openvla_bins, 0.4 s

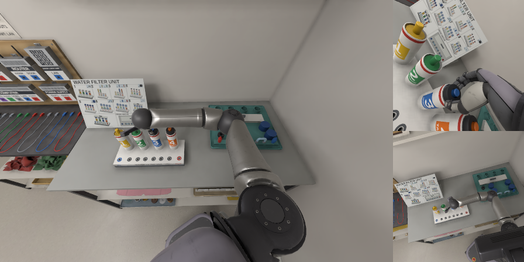R -212 -6 628, 2 60 80, -28 -76 58, 34, tips 13 14 104, 20 60 105, 5 61 104, -8 36 47. Base. Head -31 52. Camera 675, 0 -62 -78

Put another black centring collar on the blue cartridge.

128 128 128 128 128 128 123 127 115 130 129 135 129 128 136 130 128 128 128 128 128 128 128 128
